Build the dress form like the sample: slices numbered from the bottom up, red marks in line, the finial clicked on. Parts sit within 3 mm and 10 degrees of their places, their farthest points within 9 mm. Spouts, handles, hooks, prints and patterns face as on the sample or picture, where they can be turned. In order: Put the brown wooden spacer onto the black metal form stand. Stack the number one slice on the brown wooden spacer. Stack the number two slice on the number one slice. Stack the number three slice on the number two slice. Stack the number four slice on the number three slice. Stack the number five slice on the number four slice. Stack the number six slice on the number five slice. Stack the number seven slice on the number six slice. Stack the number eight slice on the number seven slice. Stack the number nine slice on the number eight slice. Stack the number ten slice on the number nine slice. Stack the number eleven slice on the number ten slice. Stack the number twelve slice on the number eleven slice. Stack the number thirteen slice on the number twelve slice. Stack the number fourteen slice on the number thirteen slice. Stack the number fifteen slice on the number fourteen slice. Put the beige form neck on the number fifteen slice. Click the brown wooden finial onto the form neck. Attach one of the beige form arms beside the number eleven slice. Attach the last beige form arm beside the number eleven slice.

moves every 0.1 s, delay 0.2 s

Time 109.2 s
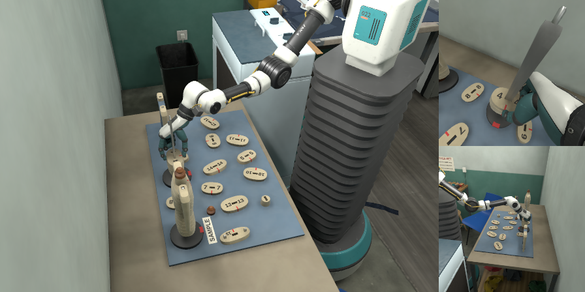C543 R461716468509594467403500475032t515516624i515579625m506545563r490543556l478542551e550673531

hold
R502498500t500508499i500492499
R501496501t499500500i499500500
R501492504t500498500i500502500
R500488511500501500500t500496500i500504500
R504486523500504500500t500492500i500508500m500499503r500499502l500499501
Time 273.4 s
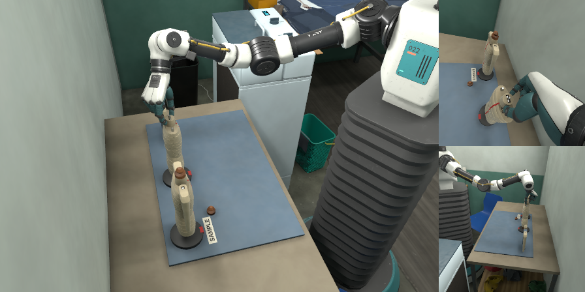C543 R459674467518598494461502408017t515525624i515567625m507545563r490543555l478542551e535642504

R516495486501509503500m500499509r500498507l501498506
R521500482501510503500r500500504
R524504479501511503500t500501500i500499500m500501505r500499506l501499505
R527511474502513503500t500506500i500496500m500500502r500499503
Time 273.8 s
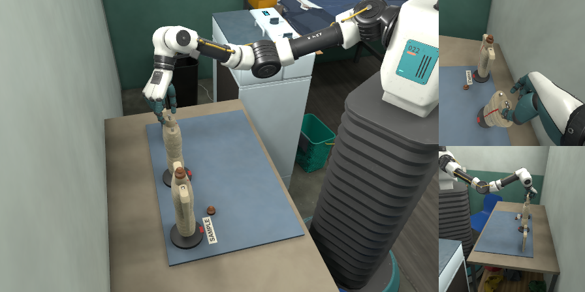C543 R461671464514599494452501412026t515518624i515575625m507543570r490541560l478540555e538648507

R527518470502515503500t500504500r500499503
R526525468502516503500t500504500i500496500r500500501
R524531468502516503500t500499500i500500501
R522535472503516502500t500499500i500501500
